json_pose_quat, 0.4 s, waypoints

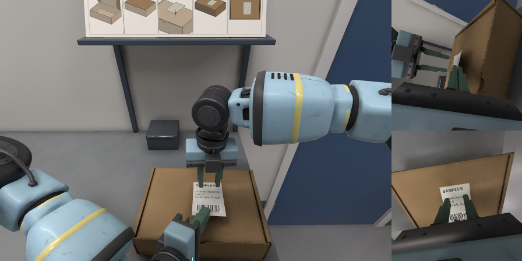R 497 -34 124, -3 0 -100, 4 -100 0, 31. L 417 -20 109, 86 -45 -26, -28 1 -96, 0. Base. Head 0 36. Camera 181 0 511, 81 0 -59, 0 -100 0
{"right": {"position": [0.497, -0.034, 0.124], "rotation": [0.001, -1.000, -0.022, 0.013], "gripper": 0.031}, "left": {"position": [0.417, -0.020, 0.109], "rotation": [0.283, -0.452, 0.652, -0.539], "gripper": 0.000}, "base": [0.000, 0.000, 0.000], "head": [0.000, 0.627]}

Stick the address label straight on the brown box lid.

{"right": {"position": [0.497, -0.034, 0.120]}, "left": {"rotation": [0.287, -0.448, 0.650, -0.542], "gripper": 0.001}}
